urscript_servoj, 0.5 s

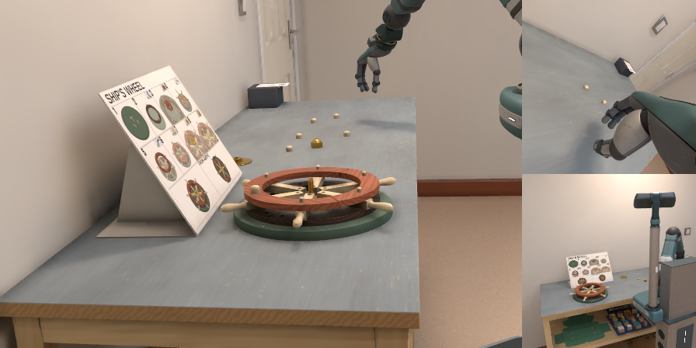R joints 55 32 99 12 0, 429 -496 113, 0 0 -100, 58 -82 0, 32, tips 15 24 124, 24 70 126, 7 71 125. Torso joints 597. Base. Camera 511 1625 417, 12 -96 -25, -99 -10 -7
servoj([0.9564, 0.5648, 1.7276, 0.2038, -0.0009])
rq_move(171)
set_thumb([0.015, 0.024, 0.124])
set_index([0.024, 0.070, 0.126])
set_middle([0.007, 0.071, 0.125])
set_torso([0.597])
set_base([0.000, 0.000, 0.0000])

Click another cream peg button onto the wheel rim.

servoj([0.9549, 0.5637, 1.7294, 0.2028, 0.0006])
set_base([0.000, 0.000, -0.1062])
